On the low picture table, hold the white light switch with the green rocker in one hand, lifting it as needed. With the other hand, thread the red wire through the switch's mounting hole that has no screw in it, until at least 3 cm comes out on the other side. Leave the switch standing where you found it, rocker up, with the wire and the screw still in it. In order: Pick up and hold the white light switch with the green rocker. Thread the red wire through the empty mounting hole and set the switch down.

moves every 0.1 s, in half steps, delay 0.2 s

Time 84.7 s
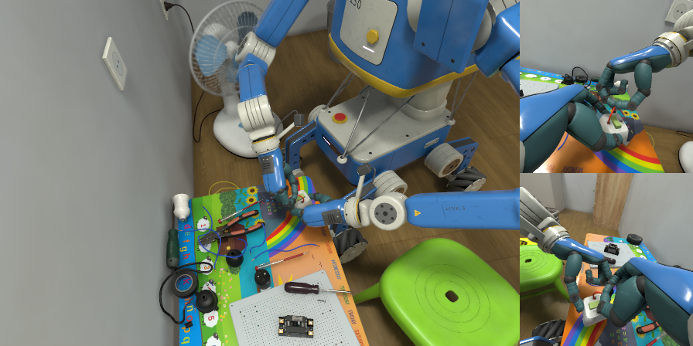C551 R505666365545589494475506403000t518540607i519551609m506545563e484634475 L509671365460557572588500548026t516482624i515427625m506455563e619606322

R506496500496504528500
R508494501497504531500
R508494501499502532500
R509494499501502532500
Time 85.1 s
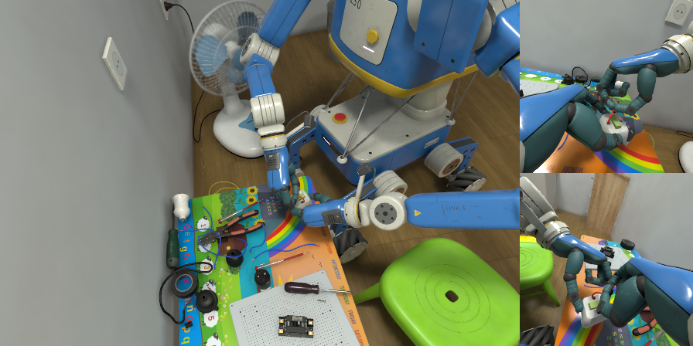C551 R506666365531594487471496404000t518540607i519551609m506545563e486636476 L509671365460557572588500548026t516482624i515427625m506455563e619606322

R507494498501502532500
R506496500501502528500 Lt499488498
R504496501500500517500
R502498501
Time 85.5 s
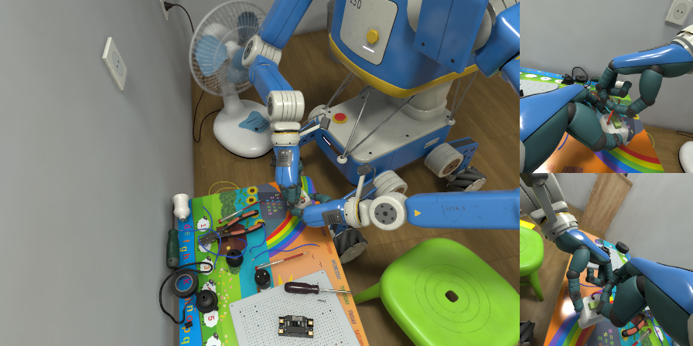C551 R506666364511599487471491405000t518540607i519551609m506545563e487636474 L509671365460557572588500548026t516482624i515427625m506455563e619606322

R500498500501500503500
hold
hold
Lt502488498
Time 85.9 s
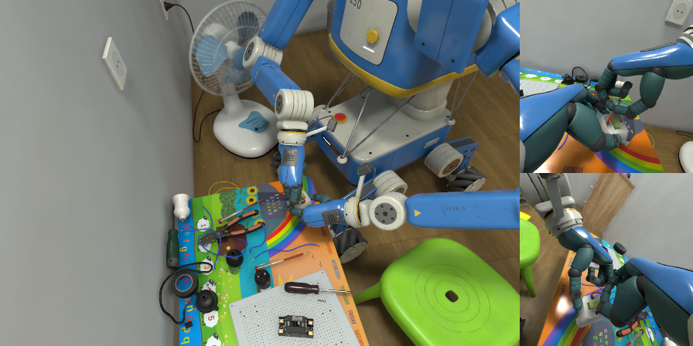C551 R506666364505599488472489405000t518540607i519551609m506545563e487636473 L509671365460557572588500548026t514482624i515427625m506455563e619606322

hold
hold
R504498501502500507500
R506498500503500516500
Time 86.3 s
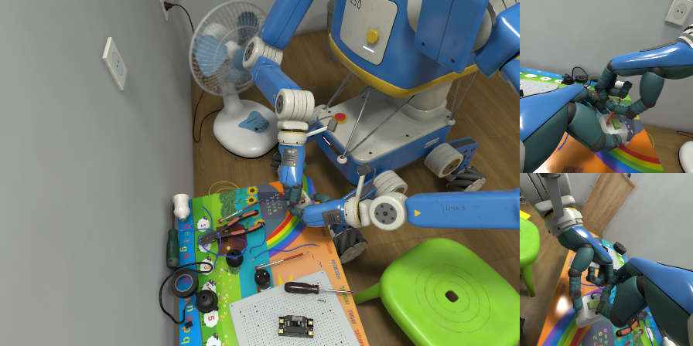C551 R506666364505599488472490405000t518540607i519551609m506545563e487636473 L509671365460557572588500548026t514482624i515427625m506455563e619606322

R507496498503500520500
R506498500503500522500
R506498500504500523500
R506500500504500523500
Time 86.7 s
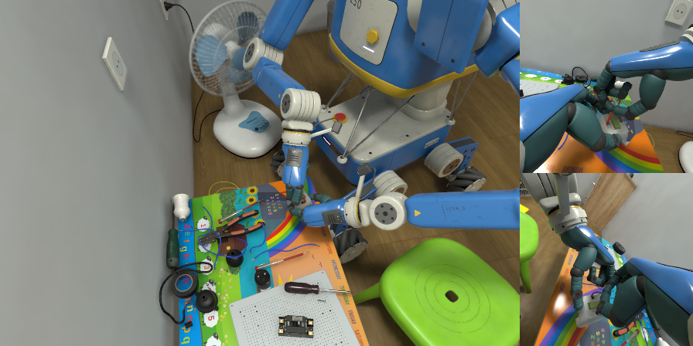C551 R507666364496599489472489405000t518540607i519551608m506545563e488636470 L509671365460557572588500548026t514482624i515427625m506455563e619606322

R504500499503500522500
R502504501501498522500
hold
R502500501500500506500 Lt503487498i501513498
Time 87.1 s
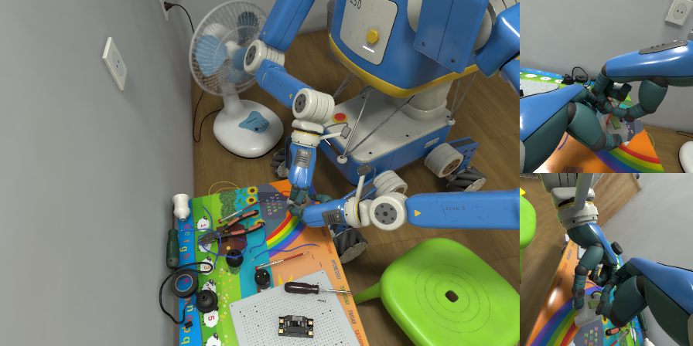C551 R507666364481598492474487404000t518540607i519551608m506545563e489636467 L509671365460557572588500548026t514482624i515427625m506455563e619606322

Lt503484497i501515497
Lt503481497i502518496
Lt503478496i503520495
Lt503476495i503523494
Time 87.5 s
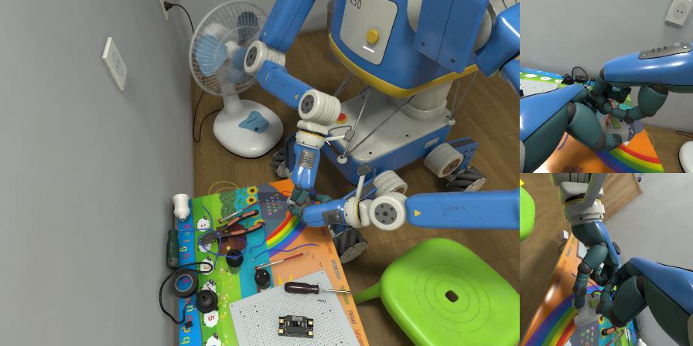C551 R507666364476597492475486404000t518540607i519551608m506545563e489636467 L509671365460557572588500548026t515482624i515427625m506455563e619606322

Lt503474493i503526492
R499498502
hold
hold
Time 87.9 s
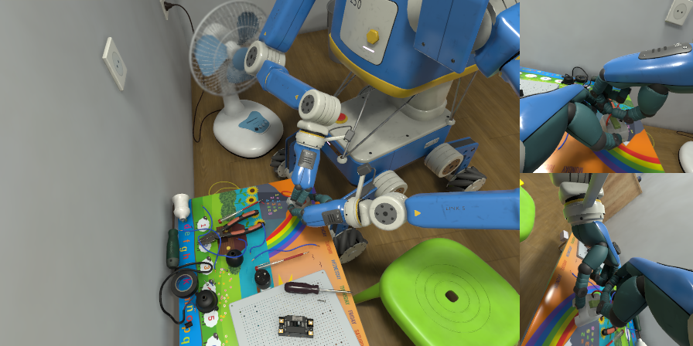C551 R507666364477597492475486404000t518540607i519551608m506545563e489636467 L509671365460557572588500548025t515481624i514428625m506455563e619606322

R500498500499500497500
R499496502497500490500
R497496503497500480500e491496514
R495494502495500473500
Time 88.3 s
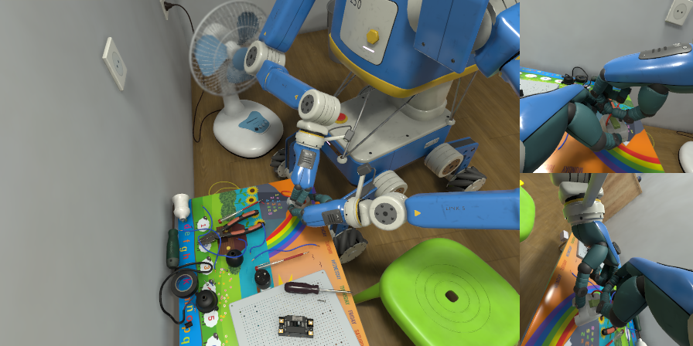C551 R507666364478597491475486404000t518540607i519551608m506545563e489636467 L509671365460557572588500548025t515481624i514428625m506455563e619606322

R493496502496500471500 Lt501481496i503519495
R492498504494500468500 Lt501489498i503511498
R492498504494500468500
R490500503494500468500 Li502512498
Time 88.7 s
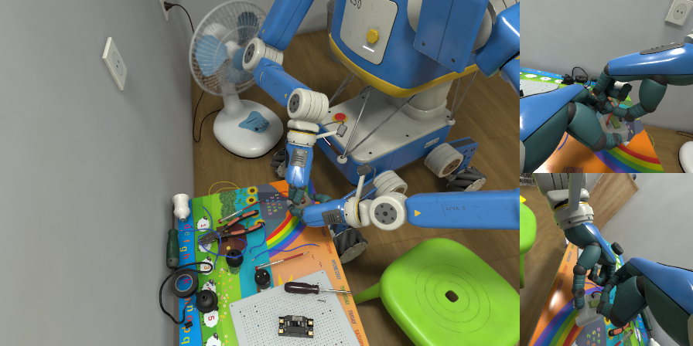C551 R507666364495599489473488405000t518540607i519551608m506545563e487636471 L509671365460557572588500548025t515481624i514427625m506455563e619606322

R493500502494500470500
R492500504496500471500
R495500502495500473500
R496500501496500482500
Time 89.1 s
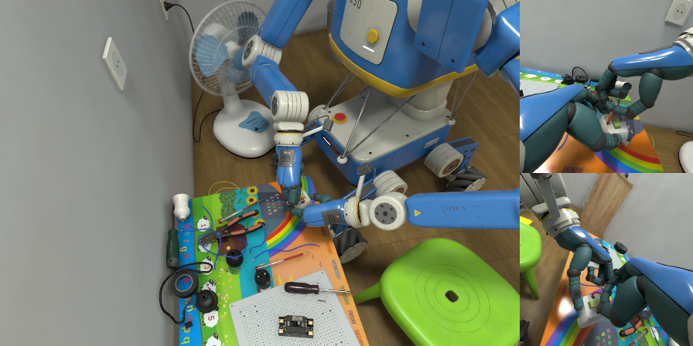C551 R506667365516598485470491405000t518539607i519551608m506545563e486636476 L509671365460557572588500548026t515482624i515427626m506455563e619606322

R497498501
hold
hold
hold
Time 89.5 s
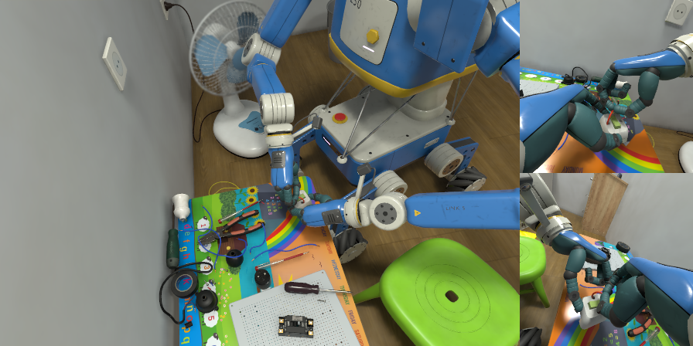C551 R505667365526595484470492405000t518539607i519551608m506545563e486636477 L509671365460557572588500548026t515482624i515427626m506455563e619606322

hold
hold
R500502500497494497500
R498506499496488494500
R496508501495486496500
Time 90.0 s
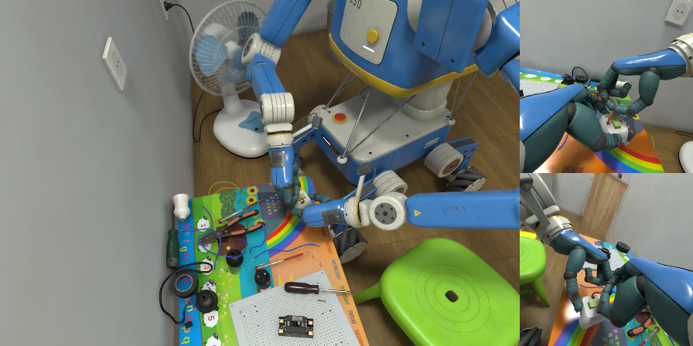C551 R506667365526595484470492405000t518539607i519551608m506545563e486636477 L509671365460557572588500548026t515482624i515427626m506455563e619606322

R496506499494486500500
R496506499495488502500
R496506499495488502500
R498506499497490501500
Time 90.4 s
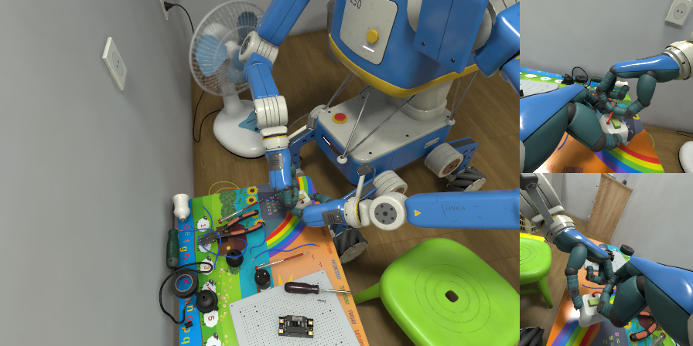C551 R505669364529594483478489403000t518539607i519551608m506545563e484634478 L509671365460557572588500548026t515482624i515427626m506455563e619606322

R498506499499492502500 Lt500487498i501514497
R500504500500496500500 Lt500485497i502516496
R499502502500498500500 Lt501482497i503519496
Lt502479496i504521495
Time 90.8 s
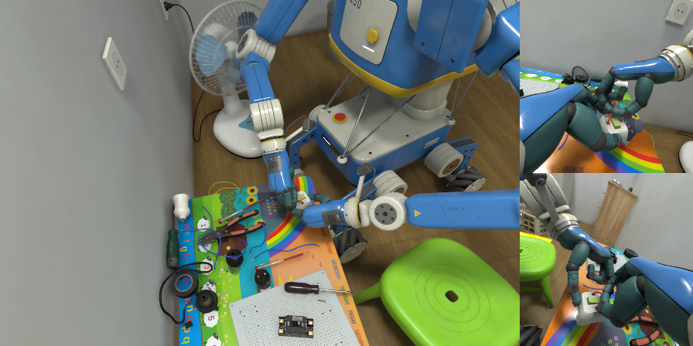C551 R505670364529594483484487402000t518539607i519551608m506545563e482633478 L509671365461557572588500548026t515482624i514427625m506455563e619606322

Lt502477495i504524494
Lt502475494i504526492
hold
hold
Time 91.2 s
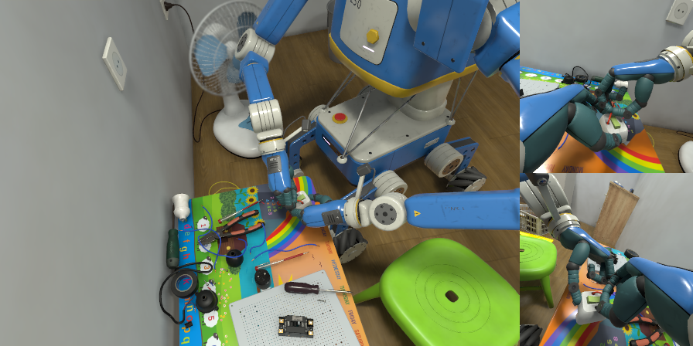C551 R504670364529594483485487402000t518539607i519551608m506545563e482633478 L509671365461557572588500548025t515481624i515427625m506455563e619606322

Lt503466490i505534488
Lt503464488i505535486
Lt504462487i506537485
hold
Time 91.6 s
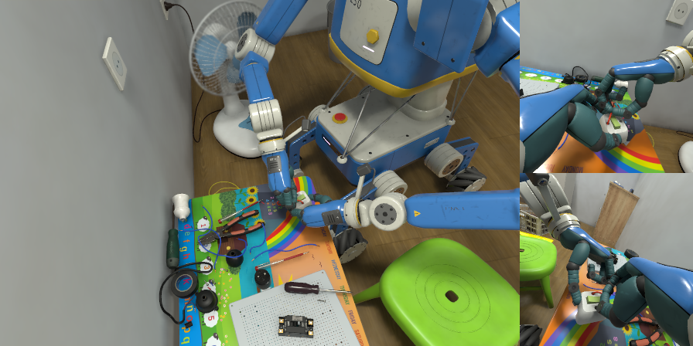C551 R504670364529594483485487402000t518539607i519551608m506545563e482633478 L509671365461557572588500548025t514481624i514428625m506455563e619606322

hold
hold
hold
R504500501502502507500
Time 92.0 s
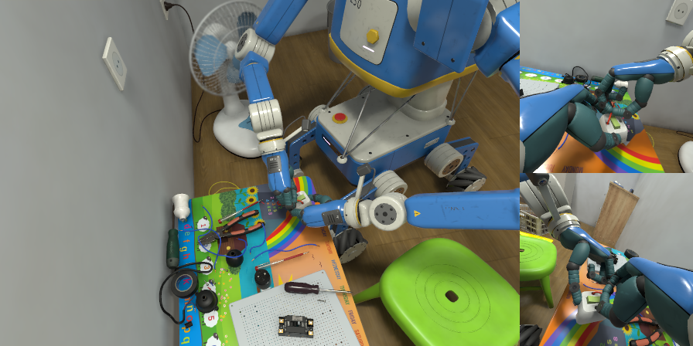C551 R504670364529594483485487402000t518539607i519551608m506545563e482633478 L509671365461557572588500548024t514480624i515427625m506455563e619606322

R506498500501504515500
R508498501499506521500
R506496500499506521500
R506498500499506521500
R506496500501506522500
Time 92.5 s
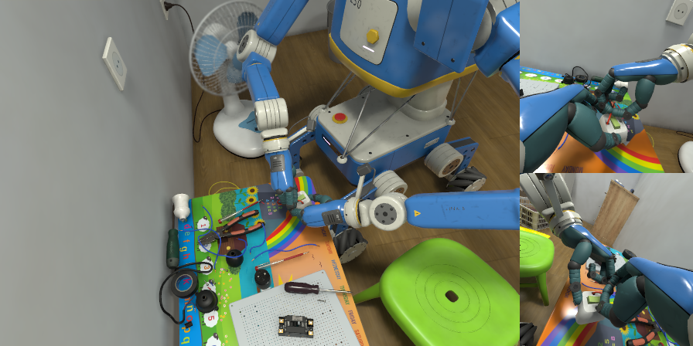C551 R505670364519596481484484403000t518539607i519551608m506545563e484635478 L509671365460557572588500548024t514480624i515428625m506455563e619606322

R508498501503506522500
R506496500503506520500
R504498501502504513500 Lt505465489i505535487
Lt504473493i504528492m500500499
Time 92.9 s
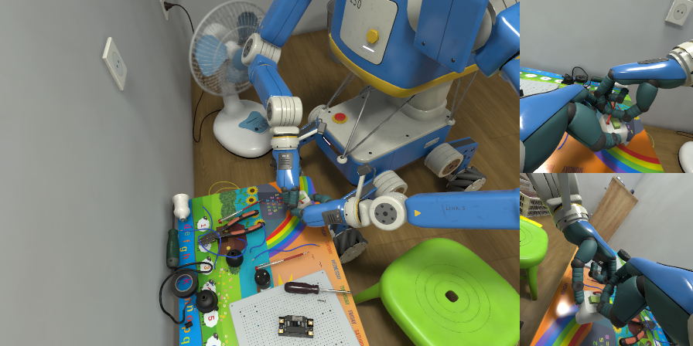C551 R505670364505598482483483403000t518539607i519551608m506545563e487637477 L509671365460557572588500548024t514480624i515428625m506455563e619606322

Lt503480496i503521495m500500498
Lt502482497i503519496m500500499
Lt502480496i501521495
Lt502481496i501519495m500500501
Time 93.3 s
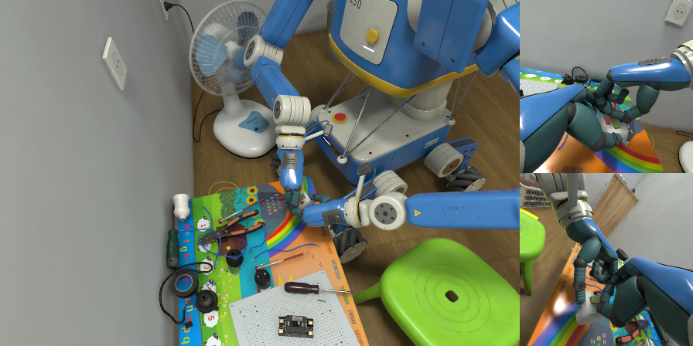C551 R505670364501598482482483403000t518539607i519551608m506545563e488637476 L509671365460557572588500548025t514481624i516427626m506455561e619606322

hold
hold
R500500500507500498500 L500500500508500496500
R498504499515500495500 L500504500515500493500
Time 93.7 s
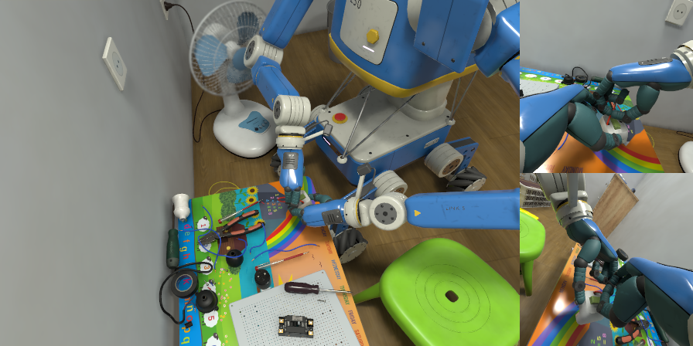C551 R505670364501598482482483403000t518539607i519551608m506545563e488637476 L509671365460557572588500548025t514482624i515428625m506455562e619606322

R499508497522500491500 L499508497520500490500
R497510497526500488500 L499510497525500490500
R499512497527500489500 L499512497526500488500
R498512495526500488500 L501512498527500489500t503479496i503520495
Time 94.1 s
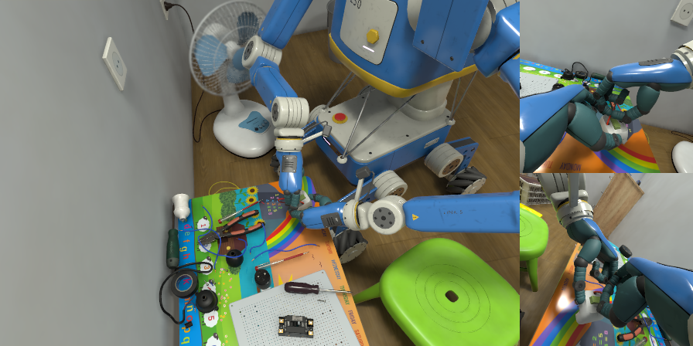C551 R505671364505600493482494402000t518539607i519551608m506545563e486635471 L509672365463552577587491548025t514482624i515428625m506455562e615604319

R498512495526500488500 L501512498526500488500t502481496i502518496
R498512493523500489500 L499512497523500489500
R496512488515500495500 L495512490513500492500
R491512484 L492512482505500498500
